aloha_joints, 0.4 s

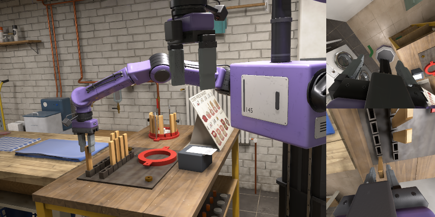R joints 110 6 -40 52 62 -80 125, 612 -475 125, 0 0 -100, -65 76 0, 32. L joints 149 22 40 70 4 -118 65, 537 210 436, 0 0 -100, 0 -100 0, 94. Torso joints 827. Base. Camera 849 698 494, -44 -88 -19, -89 46 -6
[2.606, 0.384, 0.693, 1.221, 0.076, -2.053, 1.136, 1.00, 1.914, 0.101, -0.705, 0.903, 1.087, -1.404, 2.173, 0.34, 0.827, 0.000, 0.000, 0.000]

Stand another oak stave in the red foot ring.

[2.606, 0.384, 0.693, 1.221, 0.075, -2.053, 1.136, 1.00, 1.912, 0.102, -0.705, 0.901, 1.087, -1.404, 2.173, 0.00, 0.827, 0.000, 0.000, 0.000]
